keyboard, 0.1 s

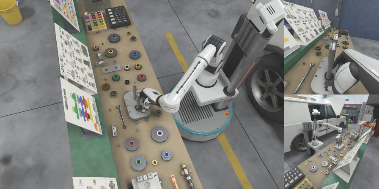R -6 1174 639, -46 88 -9, -20 0 98, 33, tips 21 29 176, 21 104 178, 9 62 105, -14 57 93, -30 55 84. Base. Camera 2060, 1 85 52, 100 -1 0

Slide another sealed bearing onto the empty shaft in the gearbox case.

> d10 r11 w9
